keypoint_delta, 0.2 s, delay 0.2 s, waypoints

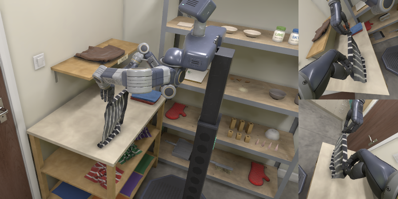R -75 709 1369, 0 100 -1, -75 0 -67, 0, tips 16 41 122, 21 55 125, 4 54 125, -13 51 122, -27 53 109. L -160 710 1170, 0 100 0, -6 0 -100, 0, tips 16 -41 123, 22 -55 125, 4 -54 126, -12 -50 121, -28 -51 109. Base. Camera 1837, 4 50 86, 100 -7 0

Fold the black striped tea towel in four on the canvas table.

R500460500500500500500500500t501506498i500495498m500498499r500502500l500500500 L500460500500500500500500500t500494498i499505498m500503499r500500500l500499500 B500500500
